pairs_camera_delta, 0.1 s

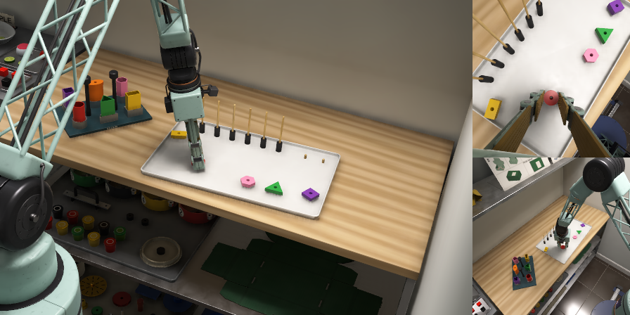R -111 -2 1908, 11 80 59, 12 58 -81, 39. Base. Camera 1987, 7 -82 -57

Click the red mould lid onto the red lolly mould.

position x=+0 y=-10 z=-7 rotation rx=+0.1 ry=+0.0 rz=+0.0 grip=-38 | base forward=+0 left=+0 turn_left=+0.0
